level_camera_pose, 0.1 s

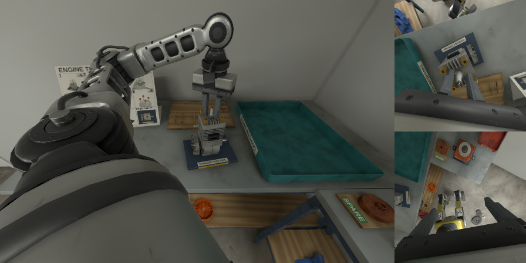R 370 22 -65, 0 100 0, 60 0 -80, 110. L 45 238 358, 0 100 0, -89 0 46, 27. Base. Head 53 42. Camera 442, 0 67 74, 100 0 0
R592505234500600500560500420110 L511560340500600500411500546027 B500500500 E500500

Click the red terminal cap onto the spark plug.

L511554340500600500410500544027
